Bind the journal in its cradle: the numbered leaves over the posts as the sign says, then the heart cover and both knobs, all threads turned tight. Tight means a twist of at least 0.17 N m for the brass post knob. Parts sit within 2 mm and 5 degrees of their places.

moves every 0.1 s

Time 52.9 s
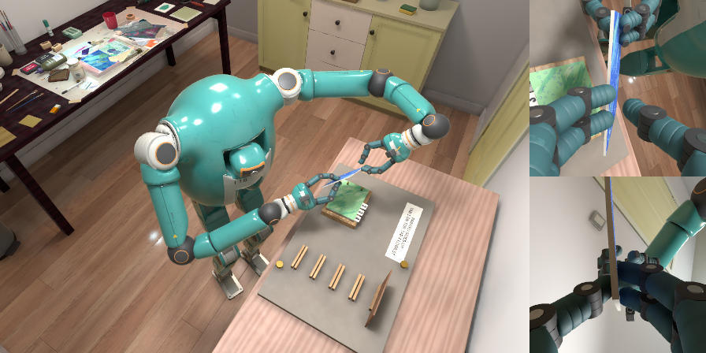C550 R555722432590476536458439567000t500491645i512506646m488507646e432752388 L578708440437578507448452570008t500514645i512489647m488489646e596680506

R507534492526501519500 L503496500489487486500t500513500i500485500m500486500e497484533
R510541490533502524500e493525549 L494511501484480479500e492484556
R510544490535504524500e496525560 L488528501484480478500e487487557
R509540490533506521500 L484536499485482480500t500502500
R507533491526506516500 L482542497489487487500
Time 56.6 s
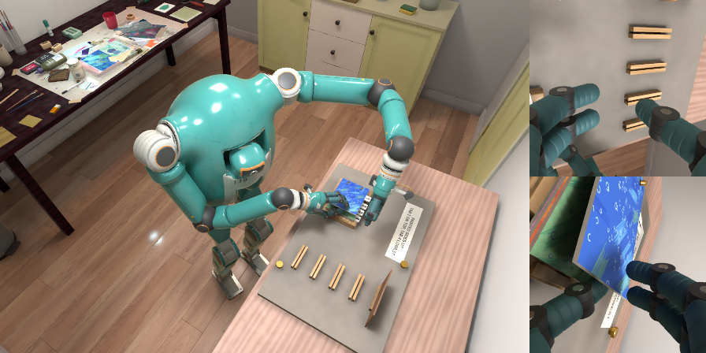C550 R564751429589543515539411521013t500484645i512515647m488515647e445761422 L578727400478589461461455419028t500523646i512478647m488478647e596684495

R487498492500500496500 L508501462510456519500
R481493497500499491500 L508501461510456519500
R474488502495497486500 L507503462510457518500
R468481504487494478500 L507502462510457518500
R465478504481492474500 L508503464509458518500
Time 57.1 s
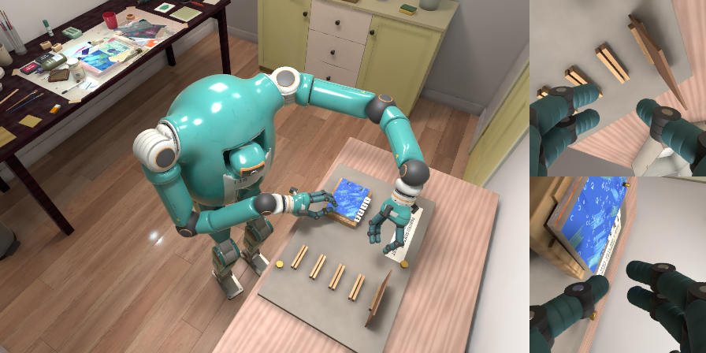C550 R552745427596523517517407531013t500484645i512515647m488515647e428764418 L582728378477589460549475416029t500524646i512477647m488478647e591684475

R465478504479492474500 L507504466508460517500
R471481503482493477500 L506503471507467514500
R481487502488495484500 L504502480505477510500
R489492502493497490500 L503502488503486506500
hold
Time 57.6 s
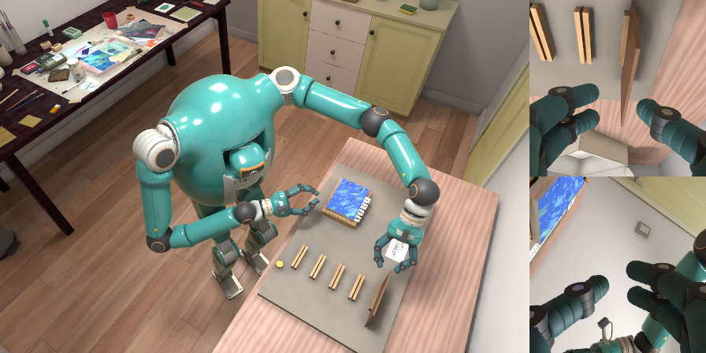C550 R538736429597494525481419556014t500484645i512515647m488515647e410759402 L585729364478588459588500453029t500524646i512477647m488478647e584684461

R499499500 L500500500500499500500
hold
L500500500
B502499497
B509495488
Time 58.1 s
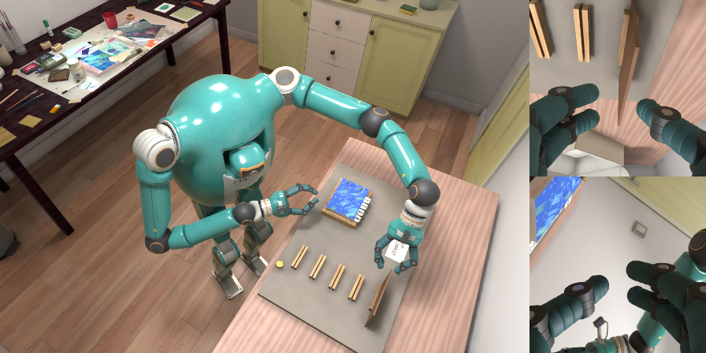C550 R538735429597494525480420556014t500484645i512515647m488515647e410759401 L585729364478588458588500453029t500524646i512477647m488478647e584684460

B516491479
B515491480
hold
hold
R500499506
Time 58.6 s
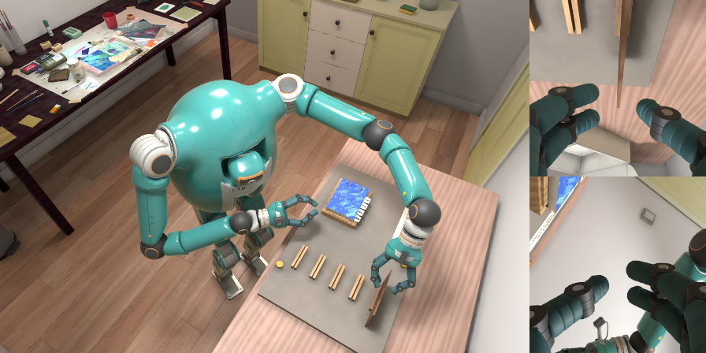C550 R536736418598494520483420557014t500484645i512515647m488515647e407759397 L580729351476588460586500449029t500524646i512477647m488478647e584684448

hold
R500501497500500500500
R500500498
hold
hold
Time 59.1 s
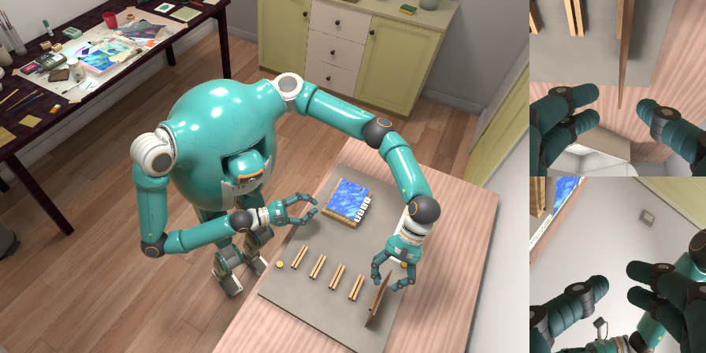C550 R536736419598494520483420557014t500484645i512515647m488515647e407759398 L581729352476588460586500449029t500524646i512477647m488478647e584684449

hold
hold
R498499500499500499500t500494500i500506500m500506500 L501509499t500494500i500505500m500506500
R496498501498499498500t500490500i500510500m500510500 L502519499
R494498502497498497500t500491500 L503528498t500494500i500506500m500506500
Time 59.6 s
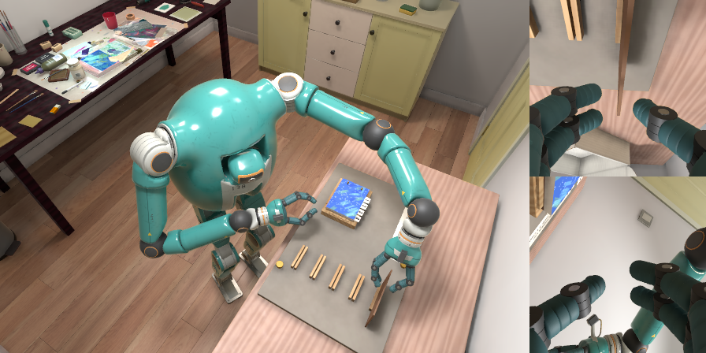C550 R535735419598492521481421558023t500479645i512519647m488519647e406758397 L581733352476588460586500449022t500520646i512480647m488482647e584686449

R492496502496498496500 L503531497t500494500i500506500m500506500
R489495502495498495500 L502527499t500494500i500506500m500506500
R487493502494497493500 L500518500t500494500i500506500m500506500
R487492502493497491500 L500508500t500494500i500506500m500506500
R487492501492497491500 Lt500494500i500506500m500506500
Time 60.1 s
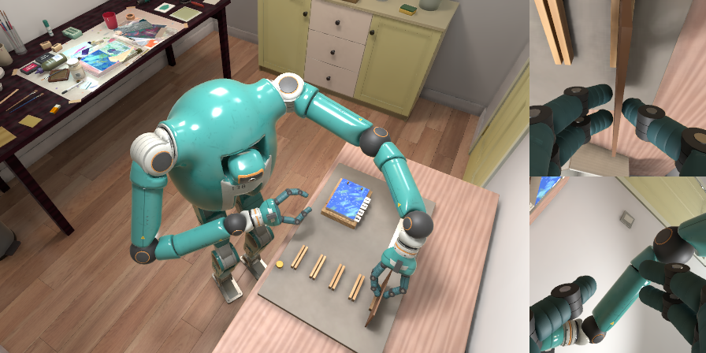C550 R529732420595484526470430565033t500474645i512525647m488525647e401753389 L582745351476588460586500449005t500511646i512489647m488490647e582692448

R489493501492498492500 Lt500494500i500506500m500506500
R491494500493498492500 Lt500498499i500503499m500502499
R493494500494498493500 Lt500487493i500510495m500511494
R495495499495498494500 Lt500476485i500518490m500520489
R496496499496499495500 L500500500t500468478i500524486m500526485
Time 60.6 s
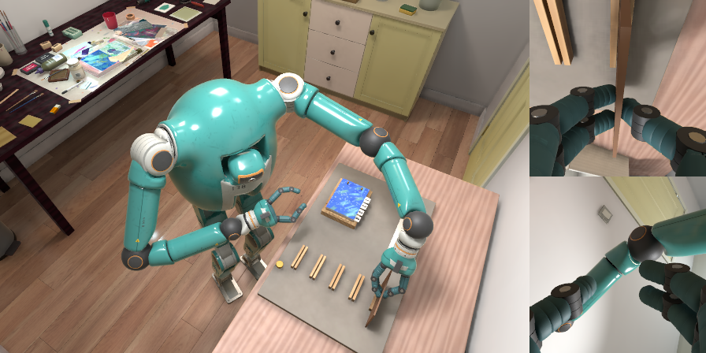C550 R524728421591474533458444571033t500474645i512525647m488525647e399748381 L582745351476588460586500449000t500508645i512492646m488493647e582692448

R497497499497499496500
R498498500498499497500 L500498500t500470480
R499498499 L500494500
R500499499499500499500 L500486500
L500476501500501500500
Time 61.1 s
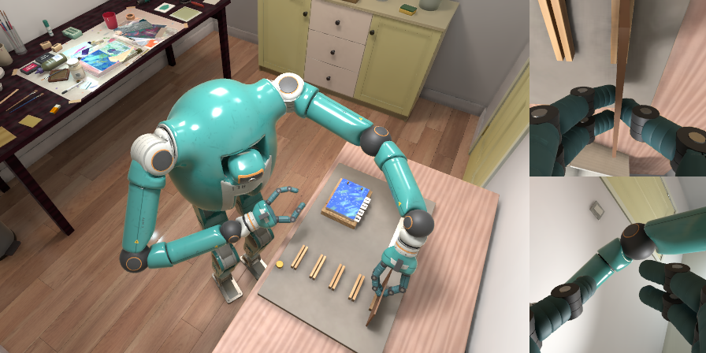C550 R523727420589471535455449573033t500474645i512525647m488525647e399746379 L582742351476588460586500449000t500507645i512493646m488493647e583690448

L500462506498507497500
L498454513496515493500
L496463525493528488500
L495480535491541484500
L495489539493547483500
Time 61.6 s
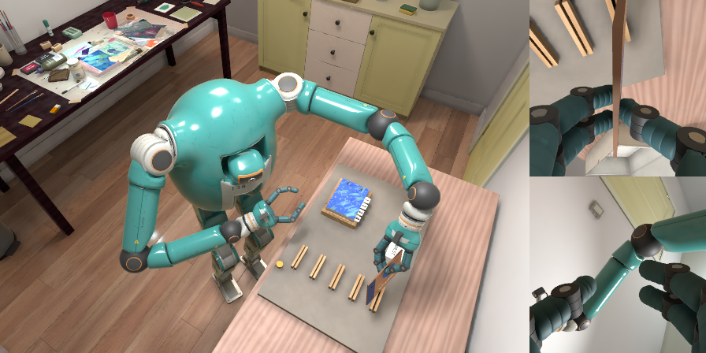C550 R523727420589471535455449573033t500474645i512525647m488525647e399746379 L580724362476589461556480419000t500507645i512493646m488493647e589682458

L494491537496547485500
L493492535498548487500
L493493535499548488500
L494493535500548490500
L494493535500548493500
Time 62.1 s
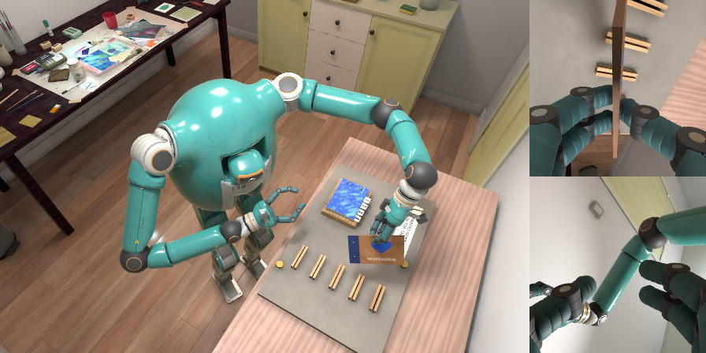C550 R523727420589471535455449573033t500474645i512525647m488525647e399746379 L576720382472594482467473410000t500507645i512493646m488493647e593679466

L494495534500549496500
L495496534500549498500
L494496534499549501500
L494495535499549503500e503488509
L495496534499548505500e502479511
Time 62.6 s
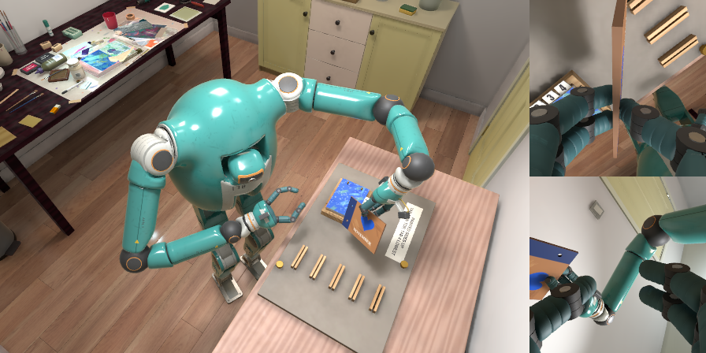C550 R524727420589471535455449573033t500474645i512525647m488525647e399746379 L573717402470595509407473474000t500507645i512493646m488493647e594677470

L494496534499548508500e501478511
R506498497 L494498534499548511500e500480510
R513497494 L495499534499547512500e500483510
R519495491 L495498532499544514500e499481509
R521494490 L495500530500540514500e499485507
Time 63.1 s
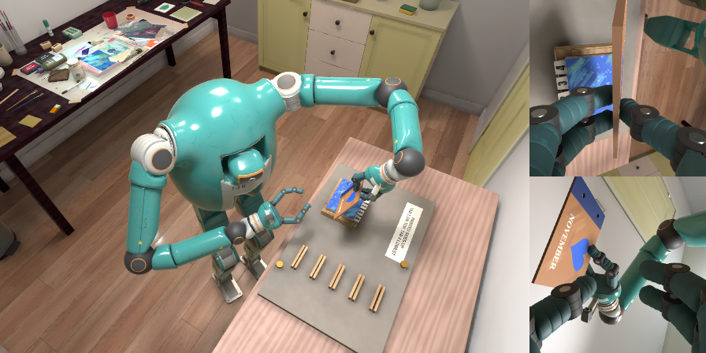C550 R529726418589471535455449573033t500474645i512525647m488525647e404746377 L570716422471589534428456554000t500507645i512493646m488493647e594665476

R518495491 L496500522500530511500e499490505
R512496494 L498499514500519508500e499492503
R506498497 L499499507500509504500e499495501
R502500499
hold
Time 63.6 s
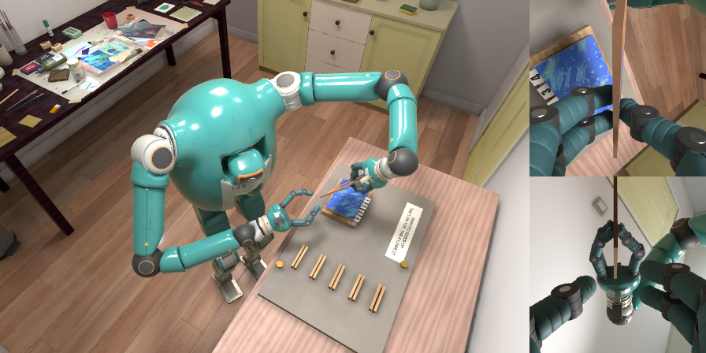C550 R534724415589471535455449573033t500474645i512525647m488525647e410745375 L569716430473586544455449573000t500507645i512493646m488493647e594662477

hold
B499501501
B494504508
B487509519
R499499503500500500500 B485510522
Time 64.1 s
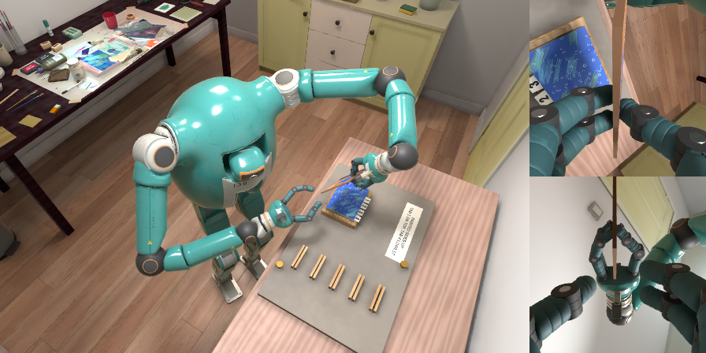C550 R536724422588471538452449571033t500474645i512525647m488525647e412745376 L570716437471586543452448571000t500507645i512493646m488493647e594662484

B490507515
R500501499
hold
hold
R500499501
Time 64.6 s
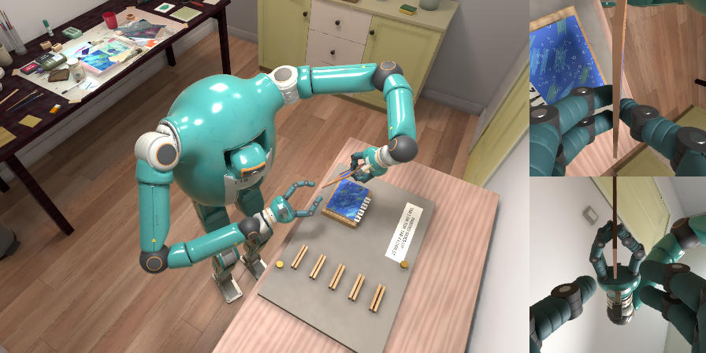C550 R537724424587471539451448571033t500474645i512525647m488525647e415745378 L570716441470586542451448570000t500507645i512493646m488493647e593662490

hold
hold
hold
hold
hold
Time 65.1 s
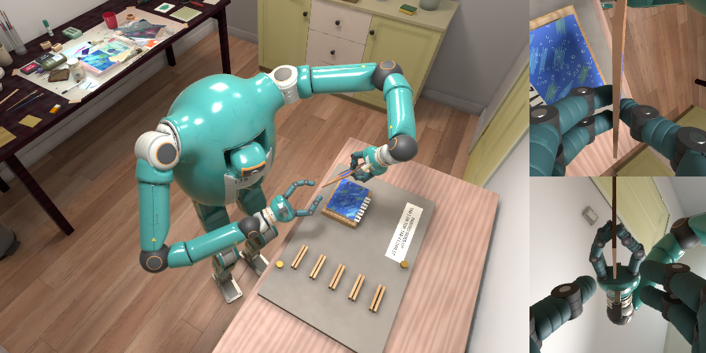C550 R537724425587471539451449571033t500474645i512525647m488525647e415745378 L570716441470586542451449570000t500507645i512493646m488493647e593662490

R510497504501500501500t500502500i500497500m500497500
R521494507503499502500t500505500i500495500m500495500
R530490511503499502500i500495500m500495500
R535489513502500501500t500505500i500495500m500495500
R529491512t500505500i500495500m500495500
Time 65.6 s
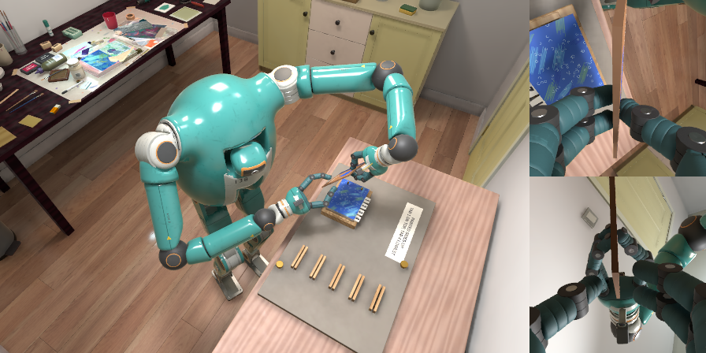C550 R551720430587471539452445568022t500480645i512519647m488519647e428748382 L570716441470586542451449570000t500507645i512493646m488493647e593662490

R519495508t500505500i500495500m500495500
R509497504500500501500t500504500i500495500m500495500
R502499501t500504500i500495500m500495500
Rt500504500i500495500m500495500
Rt500504500i500495500m500495500
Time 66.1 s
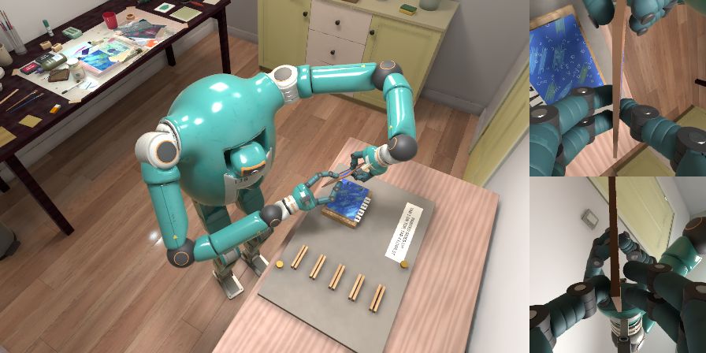C550 R554719432588472539452445568008t500487645i512512647m488512647e433748384 L570716441470586542451449570000t500507645i512493646m488493647e593662490

Rt500504500i500495500m500495500
Rt500504500i500495500m500495500
Rt500504500i500495500m500494500
Rt500501499i500499499m500499499
Rt500512494i500490495m500490495
Rt500524486i500482490m500482490
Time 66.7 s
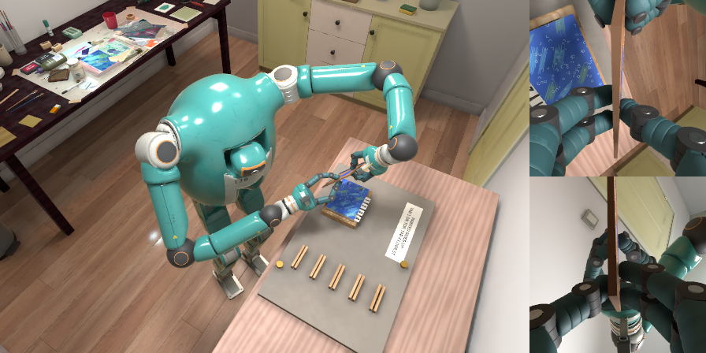C550 R554719432588472539452445568000t500490645i512507647m488507647e433748384 L570716441470586542451449570000t500507645i512493646m488493646e593662490

Rt500530480i500476486m500476486
Rt500529481
Ri500476486 Lt500477487i500519491m500520490
L501499500t500492496i500507497m500507497
Ri500476487 L501497499t500501500i500499500m500499500
L504488495t500502500i500498500m500498500e497491495
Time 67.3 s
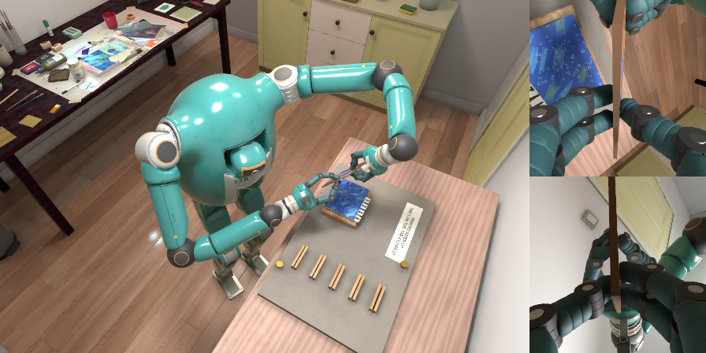C550 R554719432588472539452445568000t500492644i512507646m488506646e434748384 L570716441470586542451448570000t500508645i512491647m488492647e593662490

R500502499501500501500 L507480491499499500500t500503500i500497500m500497500e495484493
R501510497507501506500 L507476490496497499500t500504499i500497499m500497499e495484499
R504520495514501512500 L506479492491493499500t500512500i500489499m500489500
R507532493522502519500 L503493498478484497500t500515500i500486499m500486500
R510543491529504524500 L499515505467475495500i500489500
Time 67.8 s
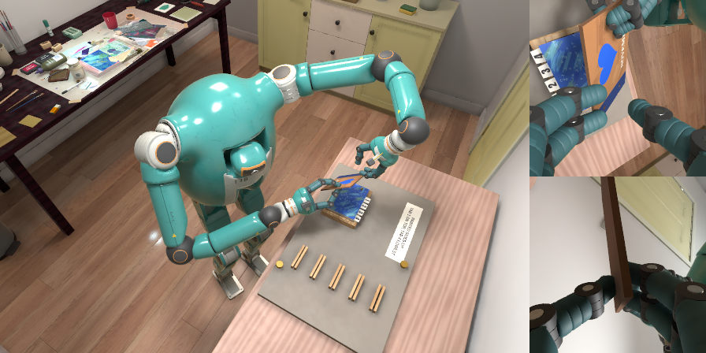C550 R556728429593481533465424555000t500492644i512507646m488507646e431752390 L573707436468592522440462571021t500520645i512481646m488482647e592655498

R510543492531505524500 L496530508465474495500
R509540492530506521500 L494539508469477496500
R506531493523506516500e500518545 L492543506478483497500
R504519495514505510500 L492541504486490498500
R502509497507503505500 L495526502493495499500
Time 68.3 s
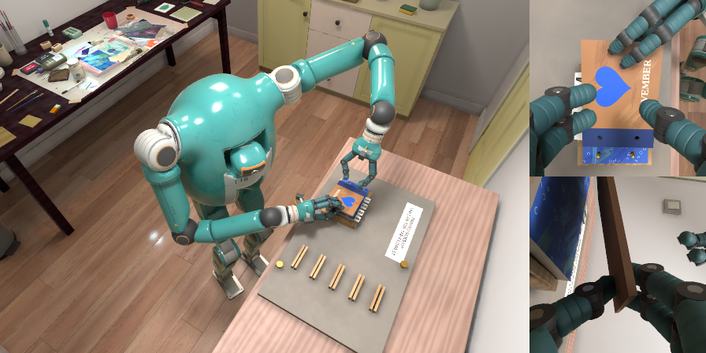C550 R560747426598502519500401514000t500492644i512507646m488507646e430762412 L570727439477591466416499554034t500526645i512475646m488475647e589660531

L498508502
hold
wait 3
R500499500
Rt500527483i500476486m500475486
hold
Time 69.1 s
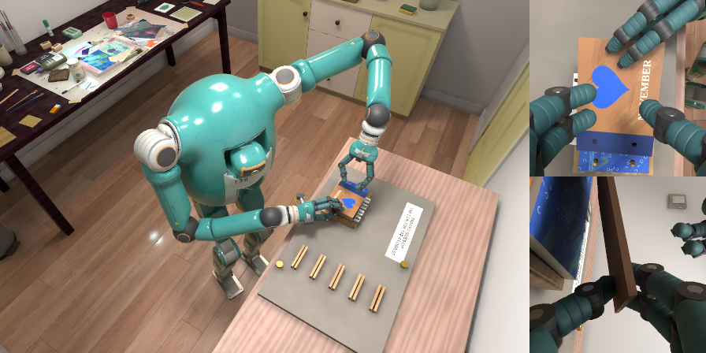C550 R561747425598503518501401513000t500492644i512507646m488507646e430763413 L569729439478591464415500552034t500526645i512475646m488475647e589660532

hold
R505496506497498498500
R510494512494497498500
R512497516495498499500
R511503516
